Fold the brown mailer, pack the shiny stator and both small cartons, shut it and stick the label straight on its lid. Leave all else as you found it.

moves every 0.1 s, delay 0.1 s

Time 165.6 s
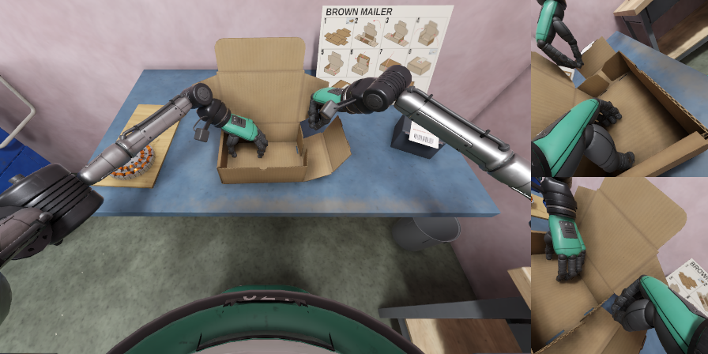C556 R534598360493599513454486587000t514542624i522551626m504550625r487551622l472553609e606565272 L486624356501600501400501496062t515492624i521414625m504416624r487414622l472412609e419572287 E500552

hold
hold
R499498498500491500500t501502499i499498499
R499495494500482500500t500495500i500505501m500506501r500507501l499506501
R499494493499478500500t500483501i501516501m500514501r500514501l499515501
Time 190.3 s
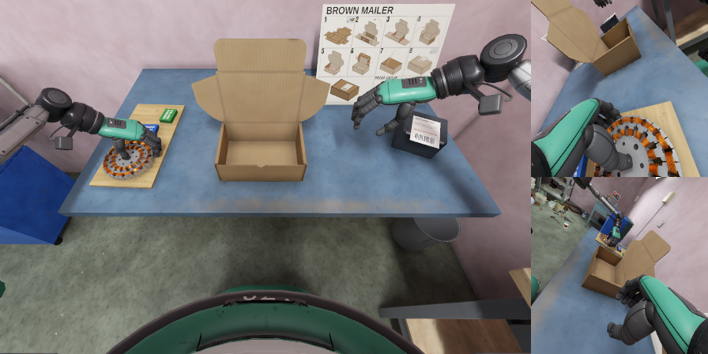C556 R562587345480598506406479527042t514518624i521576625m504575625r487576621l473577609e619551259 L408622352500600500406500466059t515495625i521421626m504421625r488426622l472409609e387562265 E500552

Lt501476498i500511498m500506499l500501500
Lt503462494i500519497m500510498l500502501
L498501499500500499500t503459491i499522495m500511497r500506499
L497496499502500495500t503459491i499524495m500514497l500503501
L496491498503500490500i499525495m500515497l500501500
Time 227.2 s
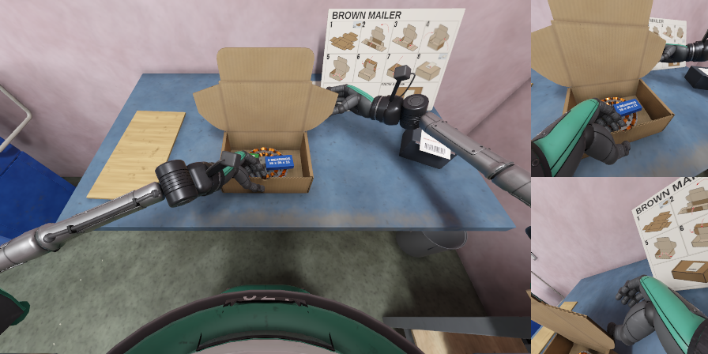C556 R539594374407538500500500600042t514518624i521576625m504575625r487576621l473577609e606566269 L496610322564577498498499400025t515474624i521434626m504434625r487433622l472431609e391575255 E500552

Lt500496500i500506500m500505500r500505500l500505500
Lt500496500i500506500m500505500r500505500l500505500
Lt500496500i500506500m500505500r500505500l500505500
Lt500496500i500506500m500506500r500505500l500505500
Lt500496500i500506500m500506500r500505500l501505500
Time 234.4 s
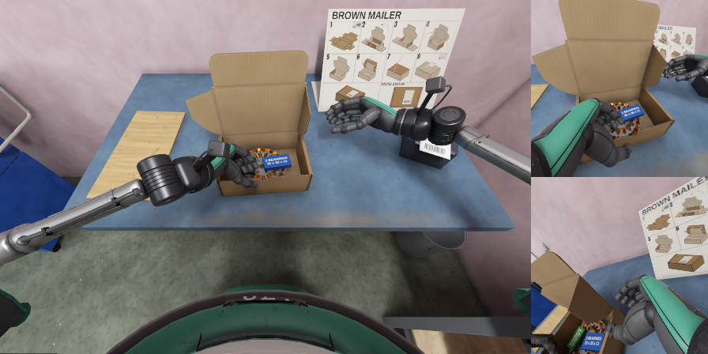C556 R544589351410543494494500600042t515518624i521575625m504575625r488575622l473577609e620556252 L490601322564577503507499400036t515479624i521427626m504428625r487427622l473425609e386570253 E500552

R474500459501499485500t501513498i499495500m500497500 L445482511500500490500m500498500r500498500
R469503470501499487500t500502500i499500500m499500500 L451489509501500490500
R468505482501499490500t501508499i500495500m500497500e499496509 L460493507501500491500
R469507488500499492500t500494501i500501500m500500501 L465495506500500491500
R473506491500500493500t500495501 L470496507500500492500
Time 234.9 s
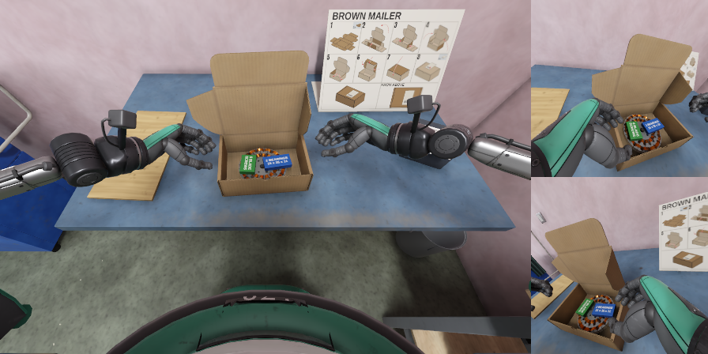C556 R534590334422562494492500600031t515526623i520572625m504573625r488573622l473575609e625544248 L467591327574567504506499400042t515481624i521425626m504425625r487424622l473422609e373542242 E500552

R477506492501500494500m500501500 L476497509501500494500
R480505493501500495500 L481499508501500495500
R482506494500500495500 L484499508500500495500
R482506494500500496500 L484499508500500495500
R481506494501500496500 L484499509500500495500
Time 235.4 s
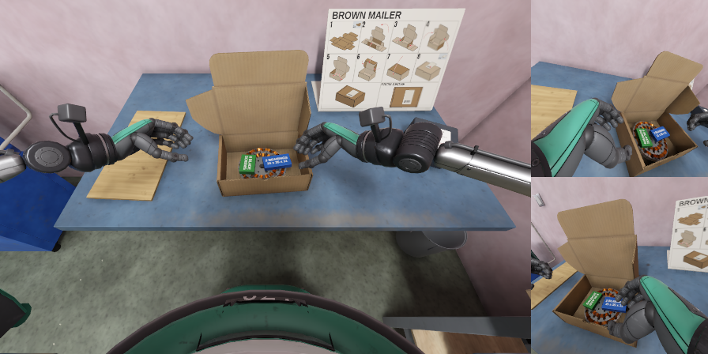C556 R521594329430571494492500600036t515521624i521572625m504572625r488573622l473575609e622550254 L453590331582558504506499400042t515481624i521425626m504425625r487424622l473422609e371535238 E500552

R473514488501500496500 L482501522501500493500
R463523481501500496500 L479503539501500490500
R469524485500500497500 L481505551501500490500
R484520494 L487507556501500491500e518544535
R493518498 L501506554501499494500e522535540
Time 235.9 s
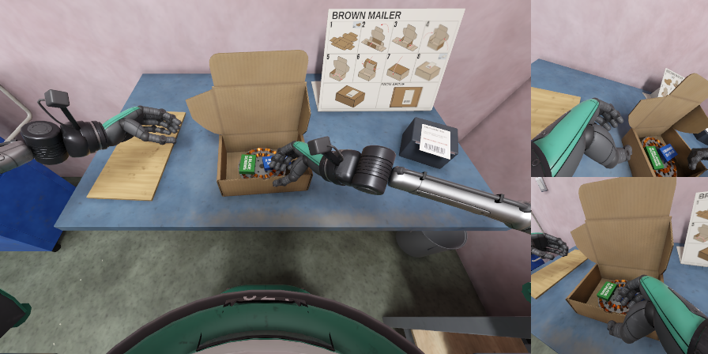C556 R506604322435576495492500600036t515521625i521572625m504572625r488573622l473575609e614563259 L442590347590544505506499400042t515481624i521425626m504425625r487424622l473422609e374548244 E500552

R496517499 L515505547500499497500
R498511499 L531506533
R499504499 L543506521
L534504510
L514501503
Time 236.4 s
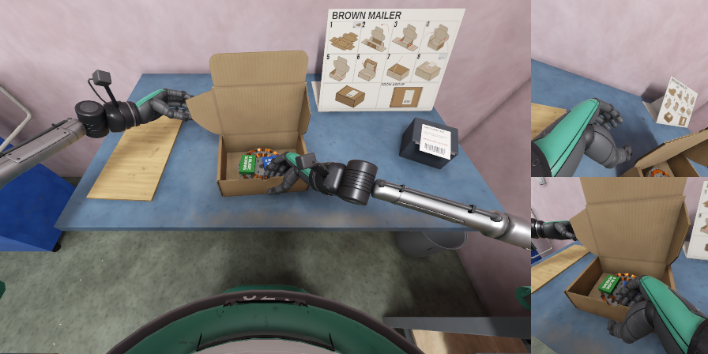C556 R503611321436576494492500600036t515521625i521572625m504572625r488573622l473575609e611568259 L453593369592538505506499400042t515481624i521425626m504425625r487424622l473422609e386561263 E500552

hold
hold
Rt500505500i500497500m500496500r500495500l500495500
Rt500506500i500496500m500495500
Rr500495500l500495500
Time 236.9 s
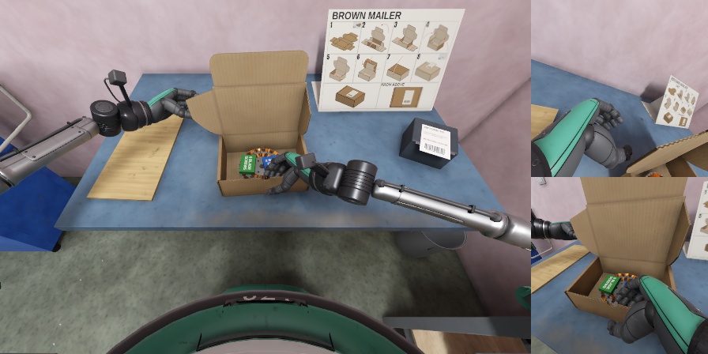C556 R503611321436576494492500600035t515522625i521572625m504572625r488573622l473574609e612568259 L456594370592538506506499400042t515481624i521425626m504425625r487424622l473422609e387562265 E500552

Rt500505500i500496500m500495500r500495500l500495500
Rt500504500i501496500m500495500r500495500l500495500
Rt500504500m500495500r500495500l500495500
Rt500504500i500496500m500495500r500495500l500495500
Rt500505500i500496500m500495500r500495500l500496500
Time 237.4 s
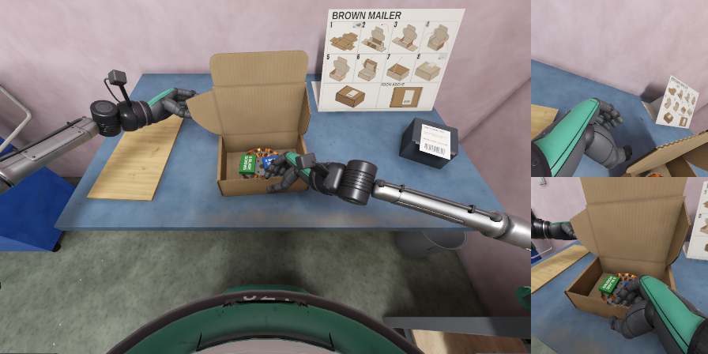C556 R503611321436576494492500600020t515530625i521565625m504564625r488564622l473566609e612568259 L456594370592538506507499400042t515481624i521425626m504425625r487424622l473422609e387562265 E500552

Rt500505500m500495500r500495500l500496500
Rt500505500i500496500m500495500r500495500l500496500
Rt500505500i500496500m500499500r500495500l500496500
Rt499505500m500501500r500500499l500496500
Rt499505500i500496501l500496500
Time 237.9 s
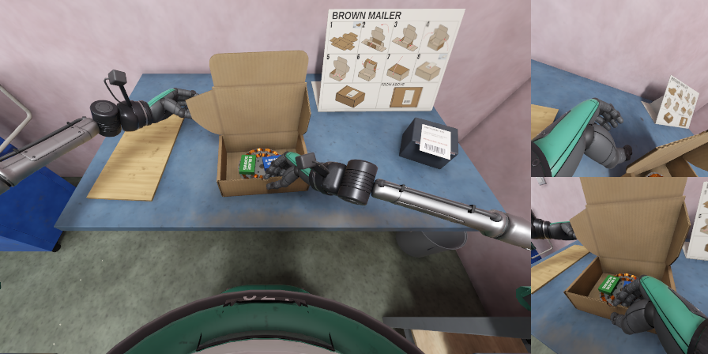C556 R503611321436576495492500600007t516537625i521560625m504558626r487558622l473559609e612568259 L456594370592538506507499400042t515481624i521425626m504425625r487424622l473422609e387562264 E500552

Rt500505500i500496501r500501499l500495500
Ri500496500l500501500
Rt501508497i500496498m500497499l500499500
Rt502520491i499490495m500493497r500498500l501498499
Rt504531483i499484492m500490496r500497499
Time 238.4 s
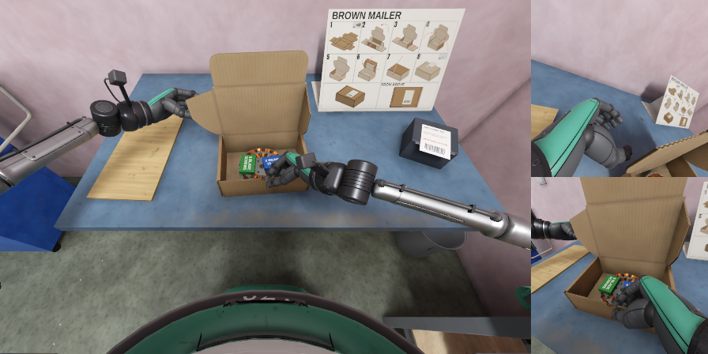C556 R503611321436576494492500600001t515542625i521557626m504559626r487559621l472557609e611567259 L456594370592538506507499400042t515481624i521425626m504425625r487424622l473422609e387562264 E500552

Rt504531483i498482492r501496499l501497499
Rt504531483i498482492m501491496
hold
Rr500496499
hold
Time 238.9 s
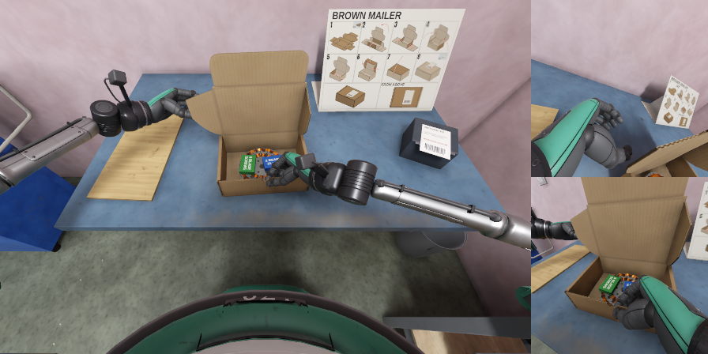C556 R503611321436576494491500600000t514544624i517556625m504557625r488557621l472557609e612568259 L456594370592538506507499400042t515481624i521425626m504425625r487424622l473422609e387562264 E500552

L501499494
L502500481
L503501472
L505502472
L507502477
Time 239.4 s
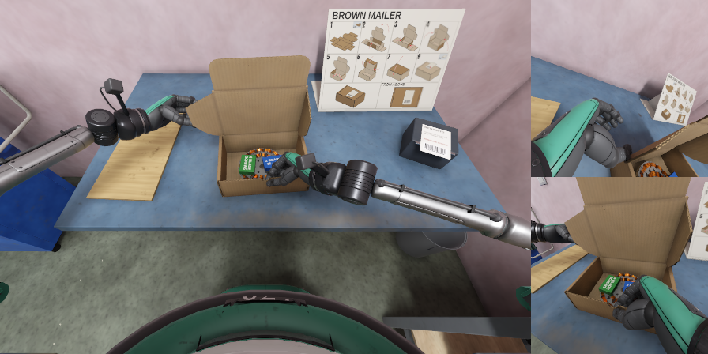C556 R503611321436576494491500600000t514544624i517556625m504557625r487557621l472556609e612568259 L457594363592539506507499400041t515480624i521425626m504425625r487424622l473422609e384560259 E500552

L511503481
Rr500496498l500497499 L514503485t500505501
L515502489t500506501
L517500493t500508502
L518497496t500508501e501495508
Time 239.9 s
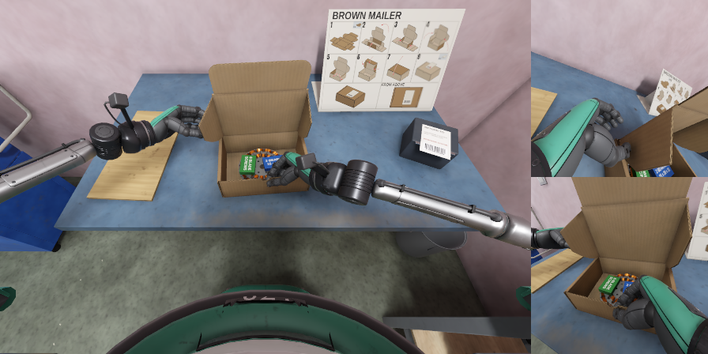C556 R503611321436576494491500600000t514544624i517556625m504557625r487557621l471556609e612567259 L463595354592538506507499400037t515477624i521425626m504425625r487424622l473422609e381559255 E500552

L518494499t500502501i500501500r500503500l500503500e501493510
L517495501t501493499i500504499m500502499e502494511
L516495501t502483497i500508499m500504499r500505500l500505500e503495511
L515495503t503472492i500514497m500508498e503494512
L514495505501500500500t503474492i500514497m500508499r500504500l499505500e504492514
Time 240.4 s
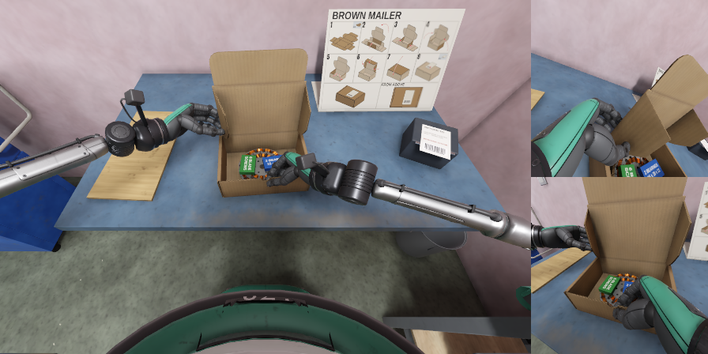C556 R503611321436576494491500600000t514544624i517556625m504557625r487557621l471556609e612568259 L471593354592538505506499400030t514473623i521429625m504427625r487428622l473426609e382556259 E500552

L514495506t504473489i500517495m500508498r500503500e504492514
L513495507t504482492i500516495m500507498
L511495508t503485493i500518494m500510497l500501500
Rt504530483i503481491 L508494507t503487494i499518494m501511497r500506500l500506500
L506495504t503486494r500507500l500507500
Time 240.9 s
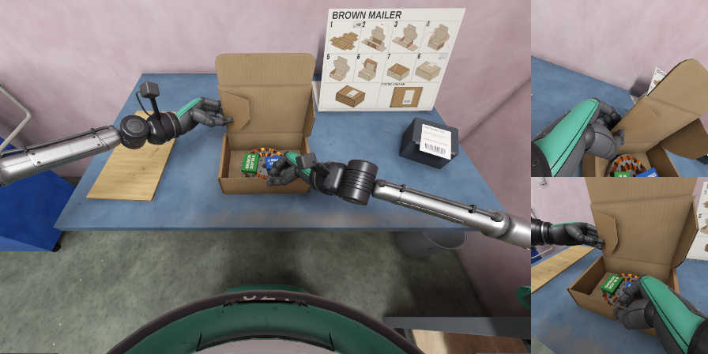C556 R503611321436576495492500600000t514544624i517556625m504557625r487556621l471554608e612567259 L477592357592538505506499400001t515454618i521439623m504437623r487432622l472430609e384552266 E500552

L503497502t504484493i499516494m501509497r500507500l500507500
L502497500t504483492i500516494m500509497r501505498
L501497498t503489495i500510497m500505498r500503499l500501500
L498497496t501498499i500501500m500501500r500500499l500498500
L493498494t500500499i500500499m500500499r500499500
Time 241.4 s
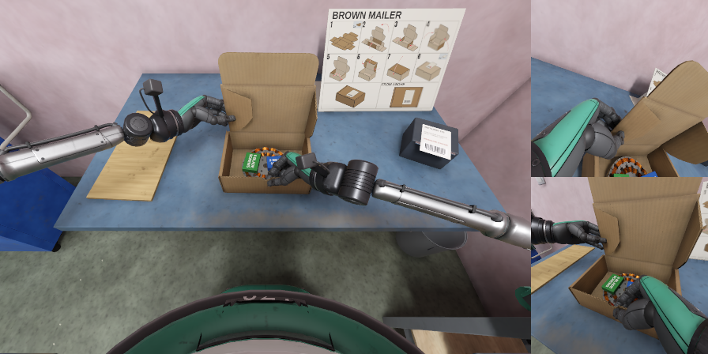C556 R503611321436576495492500600000t514545623i517556625m504556625r487556620l472554608e612567259 L478591358592538506506499400000t514455619i520441623m504439623r488436622l472438609e385552268 E500552

L488499492i500500499m500499499r500499500l500497500
L483501492t501498499i500502499m500502499r500501500l500499500
L481502493t501497499i500502499m500501499r500501500l500499500
L480502495t501502500i500498500m500497500r500496500l500495500
L481502496t501518504i500488501m500488501r500489500l500488500
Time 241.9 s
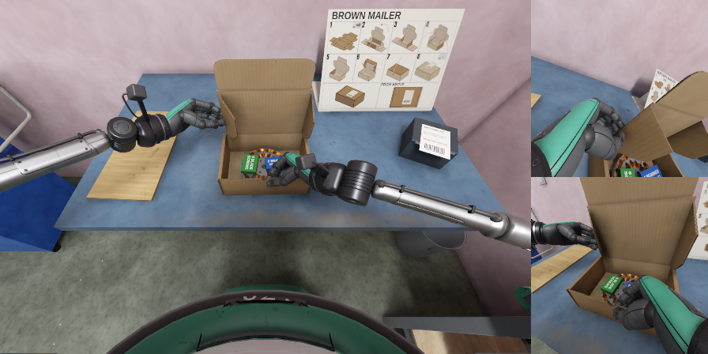C556 R503611321436576494492500600000t514544623i517556624m504556624r487556621l472554608e611568259 L472591355592538506506500400004t513456619i520438624m504436624r487435622l472435609e382554261 E500552

L481501497t501521505i501484502m500489502l500488500
L481500499t501519504i501489501
L484499500t501511502i501497501
L491499500
Lt500503500
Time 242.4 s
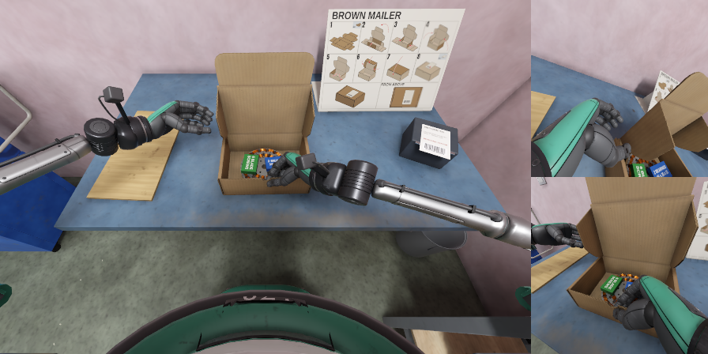C556 R503611321436576494492500600000t514544623i517556624m504556624r487556620l472554608e612568259 L461592354592538506506500400039t515479624i521424625m504425625r487424622l472422609e380556255 E500552

Li500501500
hold
Rt502519492i503488496m500495498r500499500 L496504507499502500500t500501500
Rt500503499i501498500m500499500r500499500 L486512524498506500500
Rt500499500i499501500m500501500r500501500l500501500 L483520537497511500500e526522532
Rt500499500m500502500r500502500l500502500 L495527537495515500500
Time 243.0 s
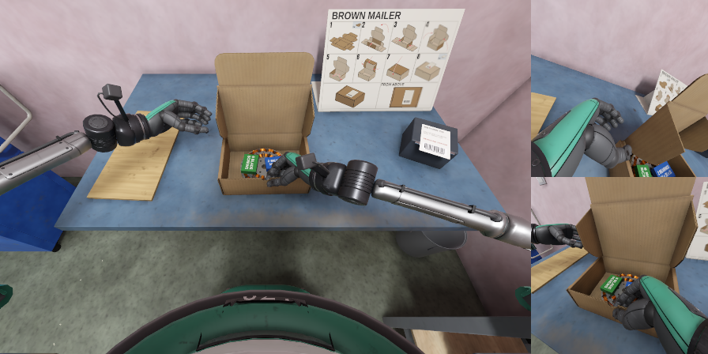C556 R503611322436576495492500600000t514543624i519557625m504557625r487556621l472554608e611568260 L458594359592538501502498400041t515481624i521425626m504425625r487424622l472422609e382560258 E500552

R501497500500501500500t500499499i499502499r500503500l500503500 L511530530494517501500
R507486499500504500500t500499500i499503500m500503500r500503500l500503500 L529530521493515504500
R510472501500505500500t501490499i500508500m500508500r500507500l500508500e508487500 L542526514494512508500
R505461512501504499500t501481499i500514500m500512500r500513500l500514501e503485512 L551521507496509510500
R497454522503501497500t501493500i502504500m500503500r500504501l500505501 L552516502497506510500
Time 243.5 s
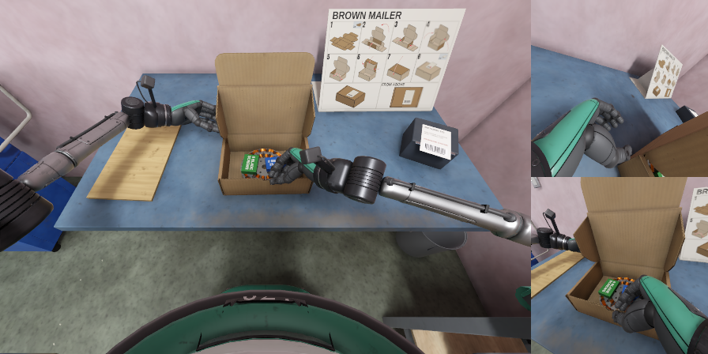C556 R505605321435576498496500600007t514539624i517560625m504561625r487560621l472559608e614565258 L468609372587540471474487404041t515481624i521425626m504425625r487424622l472422609e407567282 E500552

R492452523507499493500t500494501i503505501m500504501r500505501l501506500 L540509499
R491453519511498489500t500494501i503507501m500507500r501507500l501508500 L527504497
R491455514515498485500t500490500i502511500m500511500r501510500l500511500 L520501495e502499501
R491457510519497482500i501507500m500507500r500506500l500508500 L518500495e501498501
R491458509521497480500i501501500m500502500r500502500 L511499498
